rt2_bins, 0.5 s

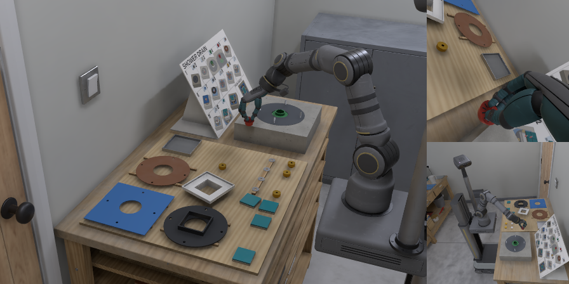R 486 -192 115, 0 0 -100, 93 38 1, 4, tips 13 33 104, 18 49 105, 4 50 105. Base. Camera 64 1361 947, 29 -81 -50, -94 -35 2

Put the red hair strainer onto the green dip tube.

0 87 44 139 129 127 69 255 128 128 128 128 128 128 128 128 128 128 128 128
